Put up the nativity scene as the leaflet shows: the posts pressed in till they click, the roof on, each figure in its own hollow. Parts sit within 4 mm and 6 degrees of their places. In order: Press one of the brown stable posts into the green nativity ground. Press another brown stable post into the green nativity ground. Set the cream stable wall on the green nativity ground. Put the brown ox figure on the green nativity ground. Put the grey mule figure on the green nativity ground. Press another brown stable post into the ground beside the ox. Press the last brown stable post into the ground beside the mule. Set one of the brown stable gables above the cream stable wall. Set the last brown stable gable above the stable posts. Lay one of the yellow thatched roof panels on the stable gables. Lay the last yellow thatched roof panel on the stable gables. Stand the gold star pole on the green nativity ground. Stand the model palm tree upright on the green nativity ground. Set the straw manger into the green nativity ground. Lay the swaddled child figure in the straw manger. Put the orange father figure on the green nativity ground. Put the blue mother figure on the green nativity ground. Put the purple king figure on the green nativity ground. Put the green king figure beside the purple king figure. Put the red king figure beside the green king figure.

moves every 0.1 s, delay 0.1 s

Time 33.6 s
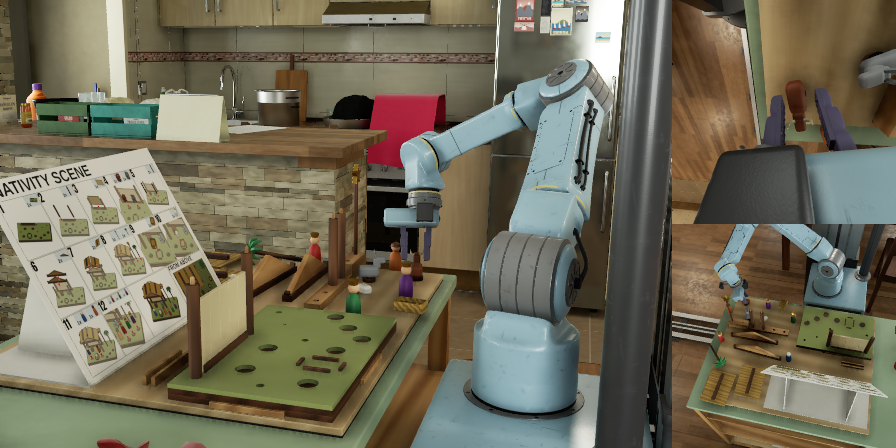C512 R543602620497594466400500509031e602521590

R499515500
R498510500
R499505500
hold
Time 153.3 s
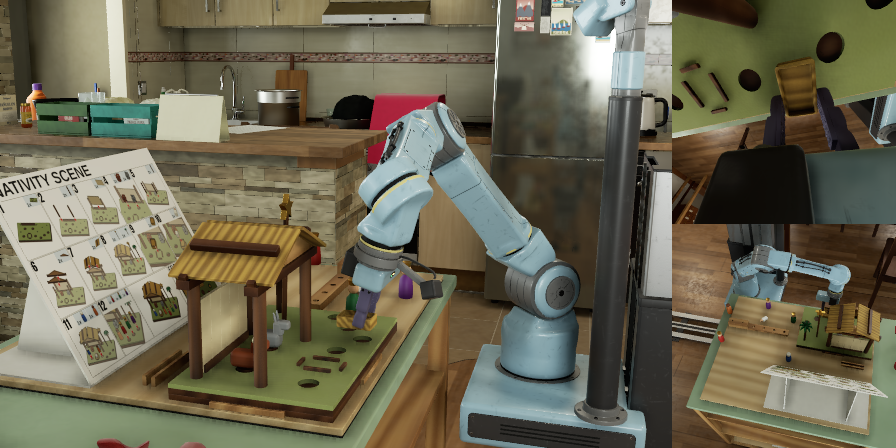C512 R507598516477597509534499594032e541543587

R480500457
R483501466499498501500
R487503474
R492504484
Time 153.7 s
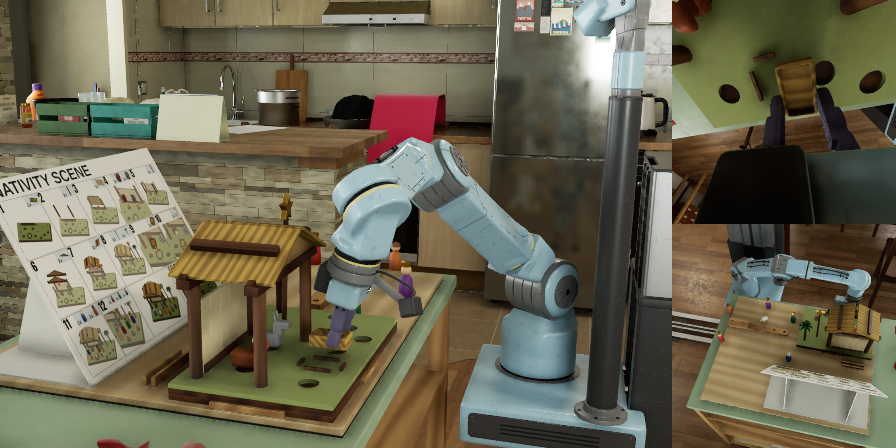C512 R500598500476597509531499595032e541553572

R496506492500499500500
R498504498
R499503499
hold
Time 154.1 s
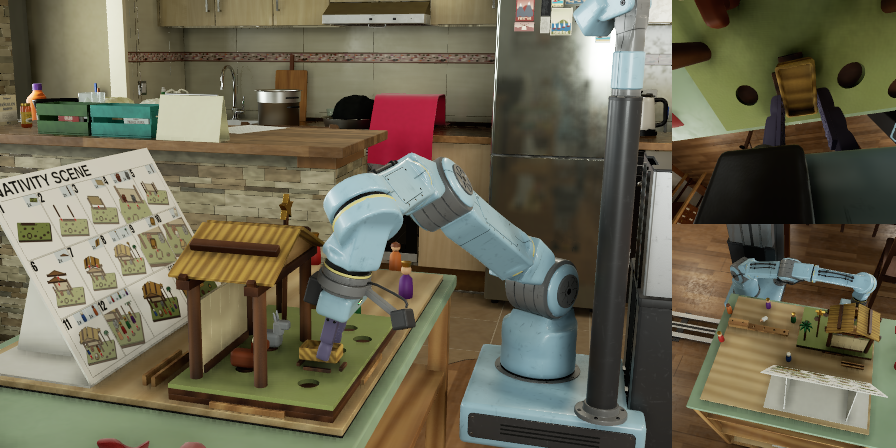C512 R497601496476597508530499595032e541558566

hold
hold
R501500499
R501501499499500500500
R501503499
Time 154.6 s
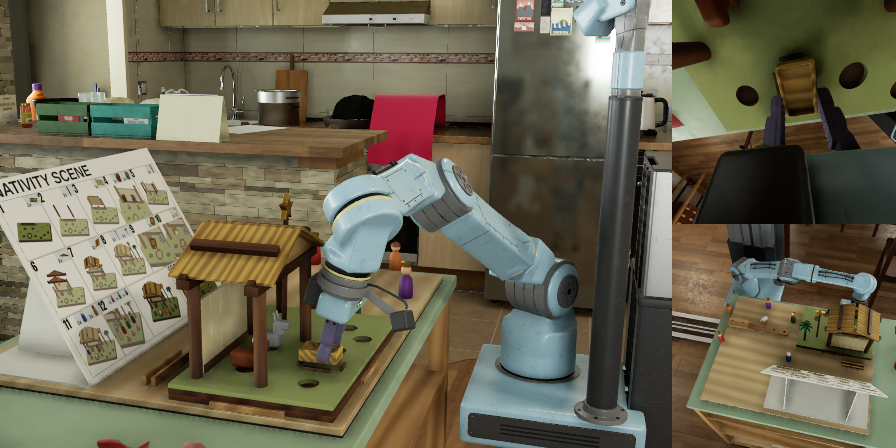C512 R497601496476597508530499595032e541558566

R500504500
R500505499
R500506500
hold
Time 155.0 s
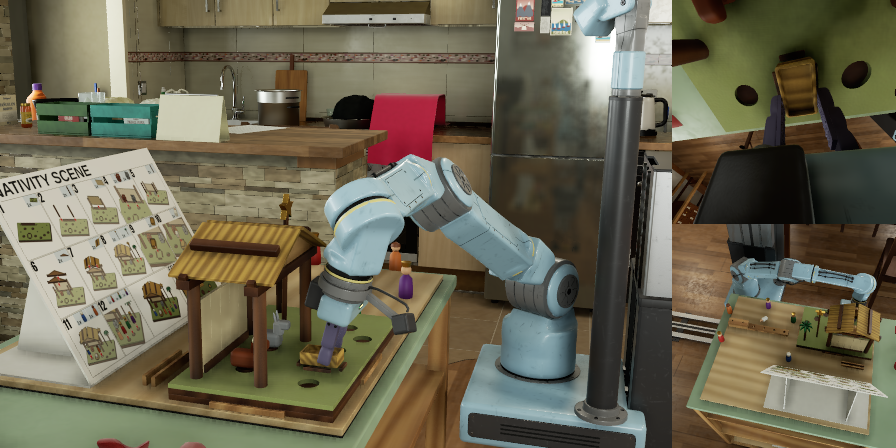C512 R497602496476597508530500595032e541558567

hold
R500504500
R500501500
R500499500
R499496500
hold
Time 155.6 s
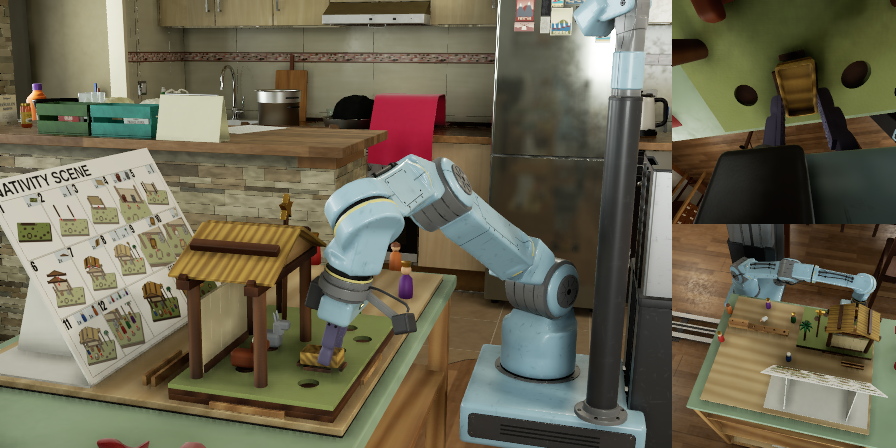C512 R498602496476597508530500595032e541558567

R500498499
hold
hold
hold
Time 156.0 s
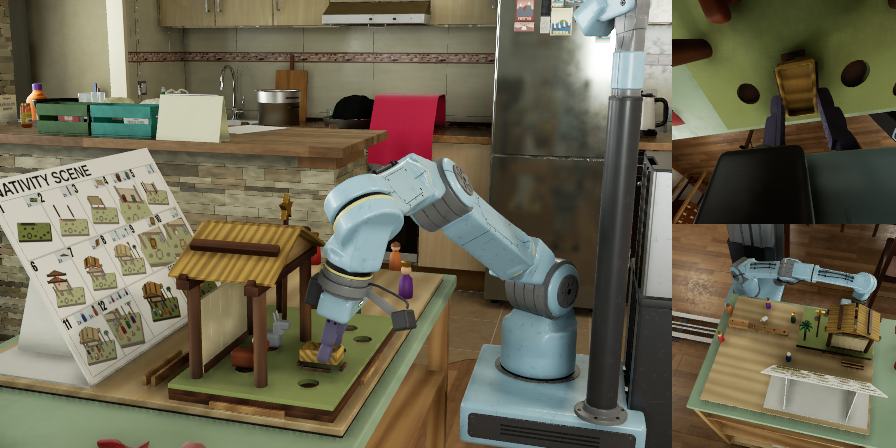C512 R497601495476597507530500595032e542558566

R500501501500500499500
R500502500500500498500
R500503500
R501504500
R500504500
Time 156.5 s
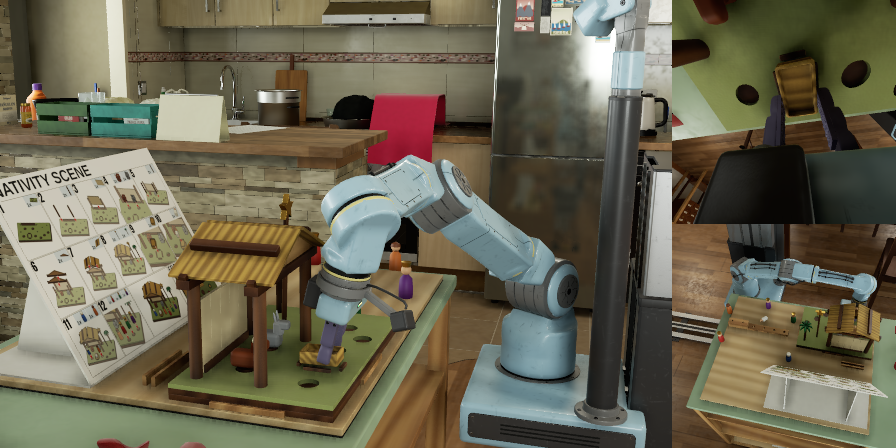C512 R497602495478597507530499595032e541559566

R500505500e496503502
hold
hold
hold
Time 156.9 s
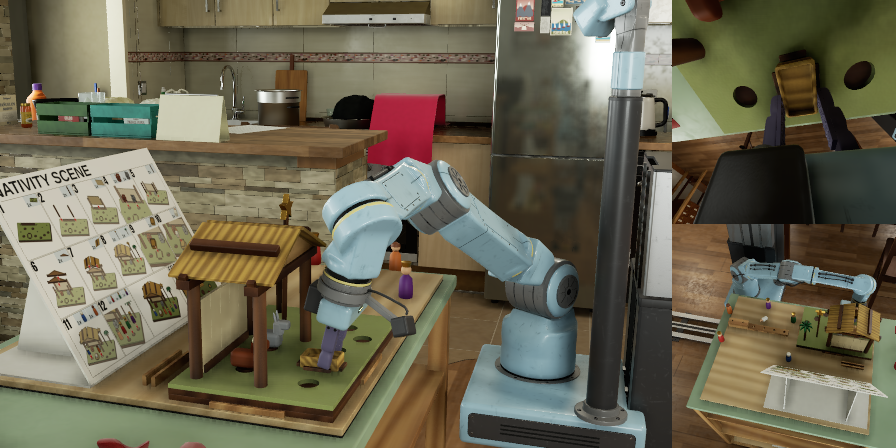C512 R498603495477597507530500595032e540559567

hold
R500500500500500500510
hold
hold
hold
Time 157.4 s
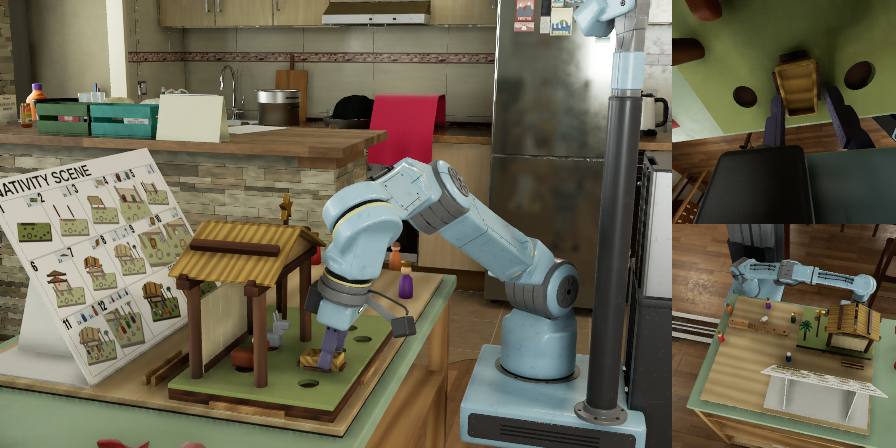C512 R498603495477597507530500596042e540559567

hold
R499499499
R499497497
R500493498
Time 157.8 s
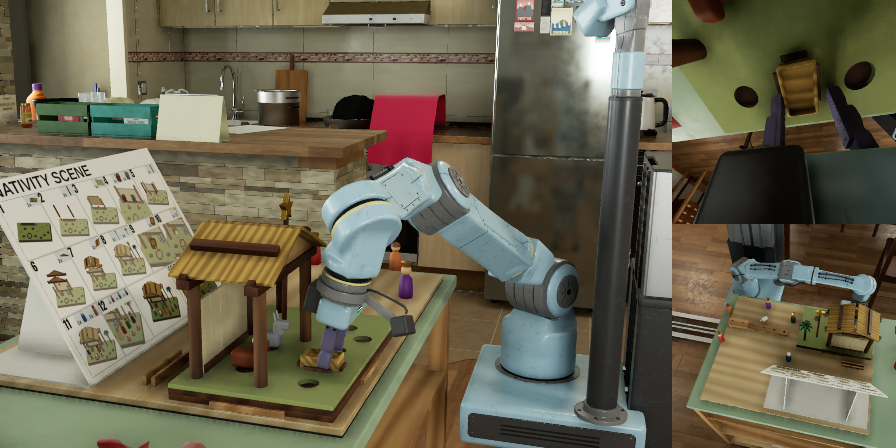C512 R497603495477597507530500595042e540560567

R503489502500501500500
R508487512500503499500
R514487522500505499500
R520491531500507499500
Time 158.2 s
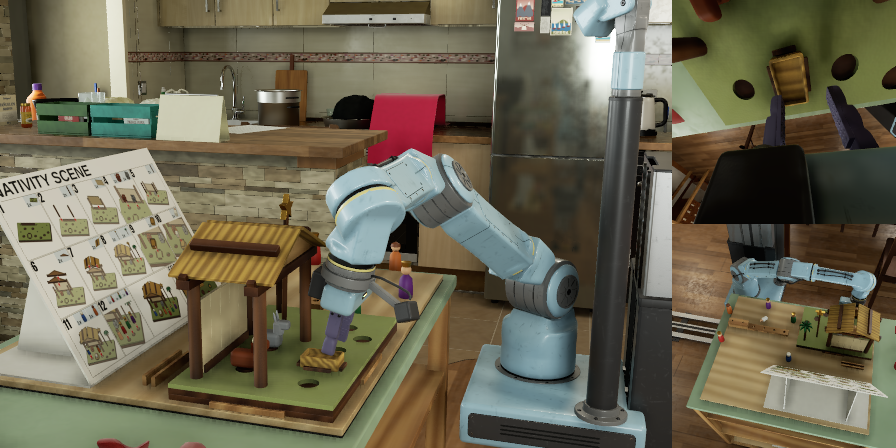C512 R500598498478597508533500595042e541557568

R524497536500508499485e499468543
R524500542499509499500e500469546
R524500546499510499500e505470547
R522500549500510499500e510471545
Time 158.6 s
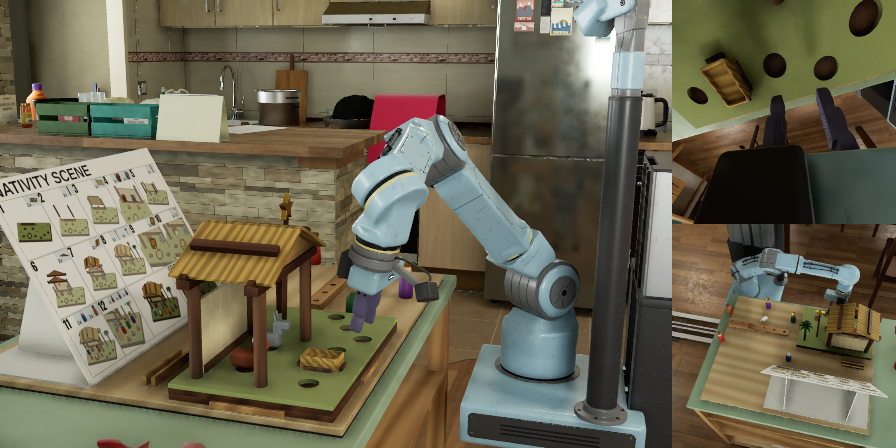C512 R511597518480598510546500589027e542539591

R519500551500510499500e513473545
R516499552500510498500
R514499554500510498500
R510500553500510499500
